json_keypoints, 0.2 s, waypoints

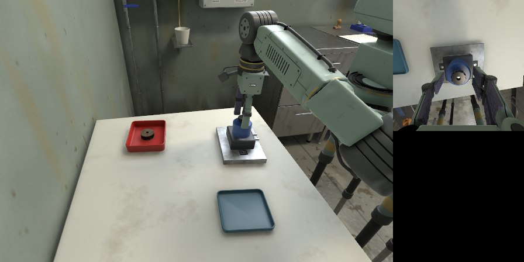R 537 -90 978, 0 0 -100, -22 -98 0, 61. Base. Camera 788 432 1340, -16 -79 -60, -98 20 1
{"arm": {"points": [537.0, -89.1, 1097.8, 546.1, -50.1, 977.7, 528.5, -129.0, 977.9]}, "base": [0.0, 0.0, 0.000]}

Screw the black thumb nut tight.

{"arm": {"points": [536.9, -89.1, 1097.8, 546.9, -45.7, 977.6, 527.5, -133.5, 977.9]}, "base": [-0.1, 0.0, 0.000]}
